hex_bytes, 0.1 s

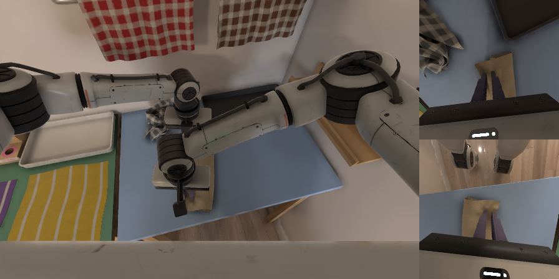R -64 556 175, 0 100 2, -100 0 4, 13. L -59 549 347, 1 100 -2, 100 -1 -5, 13. Base. Head 0 56. Camera 574, 0 83 56, 100 0 0

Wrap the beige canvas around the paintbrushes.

800800800800800800E64800800800800800800E5B800800800800800
